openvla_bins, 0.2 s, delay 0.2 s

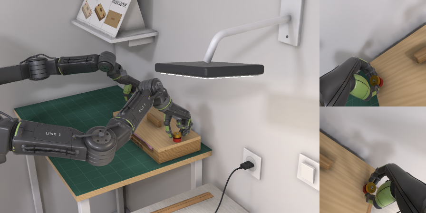R 61 95 1552, 2 92 40, 89 -20 42, 30, tips 16 24 124, 24 68 124, 5 71 125, -10 40 60, -22 40 54. L -110 -16 1818, 1 91 41, -83 24 -51, 20, tips 16 -30 124, 24 -66 125, 5 -64 124, -10 -40 62, -21 -39 57. Base. Camera 805, -3 -91 -40

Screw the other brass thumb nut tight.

128 128 128 127 69 101 83 128 128 128 128 129 128 129 128 128 128 128 128 127 128 128 128 128 128 130 189 154 14 128 130 130 128 126 128 128 127 129 128 128 126 128 128 127 128 128 128
